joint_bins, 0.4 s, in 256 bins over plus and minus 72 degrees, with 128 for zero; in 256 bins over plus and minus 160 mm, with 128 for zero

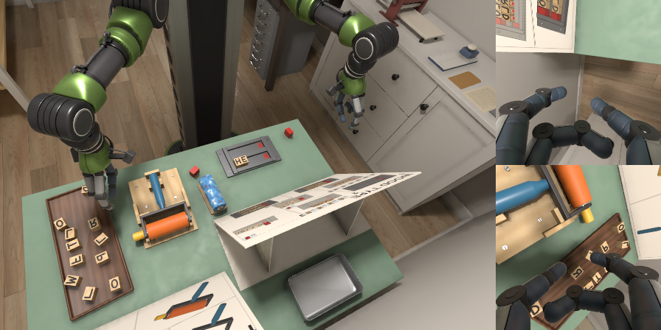R joints 36 -12 103 1 -101 -16, 378 -404 103, 48 -13 -87, 80 -33 50, 8, tips 0 -24 145, 12 23 146, -12 -22 98. L joints 9 -17 115 -6 -108 -9, 389 282 147, 48 7 -88, -88 2 -48, 8, tips 0 24 146, 12 -23 147, -12 21 97. Torso joints 817. Base. Camera 726 -272 719, -44 30 -85, 40 91 12

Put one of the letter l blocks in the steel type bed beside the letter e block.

134 154 96 117 113 122 15 128 128 128 128 128 128 128 128 128 128 128 128 128 128 128 15 128 128 128 128 128 128 128 128 128 128 128 128 128
